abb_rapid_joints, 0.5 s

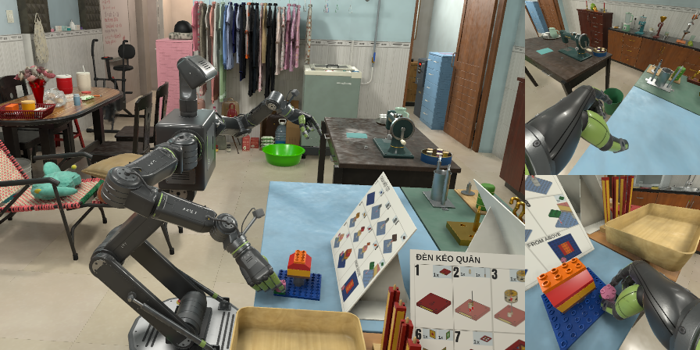R joints 89 111 -116 119 23 -37 127, 368 -530 26, 55 24 -80, 40 -92 -1, 14, tips 19 26 124, 17 66 125, 6 45 62, -10 42 56, -22 42 51. L joints 51 64 -23 126 49 -92 102, 497 315 248, 50 -41 -77, -64 -77 0, 54, tips 15 0 124, 15 -94 125, 6 -43 74, -10 -40 66, -22 -40 59. Torso joints 343. Base. Camera 360 -1637 739, -4 94 -33, 100 5 3
T_ROB_R: MoveAbsJ [88.7,110.6,-115.8,119.4,22.7,-37.0,126.8], vmax, fine, tool0;
T_ROB_R: g_MoveTo 14.4;
T_ROB_R: Set_thumb [19.4,26.1,124.3];
T_ROB_R: Set_index [17.5,65.9,125.4];
T_ROB_R: Set_middle [6.4,45.1,62.4];
T_ROB_R: Set_ring [-10.3,42.1,56.0];
T_ROB_R: Set_little [-22.0,41.9,51.2];
T_ROB_L: MoveAbsJ [50.5,64.3,-23.0,125.5,49.3,-92.1,101.8], vmax, fine, tool0;
T_ROB_L: g_MoveTo 54.3;
T_ROB_L: Set_thumb [15.3,0.5,124.4];
T_ROB_L: Set_index [15.0,-94.2,125.2];
T_ROB_L: Set_middle [6.2,-43.4,74.3];
T_ROB_L: Set_ring [-10.0,-40.4,65.8];
T_ROB_L: Set_little [-21.6,-39.5,59.2];
Set_torso [343.4];
Set_base [0.0,0.0,0.0];

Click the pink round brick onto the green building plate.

T_ROB_R: MoveAbsJ [89.5,110.8,-117.1,119.6,21.1,-36.7,128.7], vmax, fine, tool0;
T_ROB_R: g_MoveTo 14.9;
T_ROB_R: Set_thumb [19.6,23.9,124.3];
T_ROB_R: Set_index [17.8,68.1,125.5];
T_ROB_R: Set_ring [-10.5,42.4,55.7];
T_ROB_R: Set_little [-21.4,41.1,50.8];
T_ROB_L: MoveAbsJ [50.7,64.2,-23.0,125.5,49.4,-92.2,101.8], vmax, fine, tool0;
T_ROB_L: Set_thumb [15.1,0.4,124.3];
T_ROB_L: Set_middle [6.2,-43.2,73.6];
T_ROB_L: Set_ring [-10.0,-40.6,65.7];
T_ROB_L: Set_little [-21.0,-39.6,58.7];
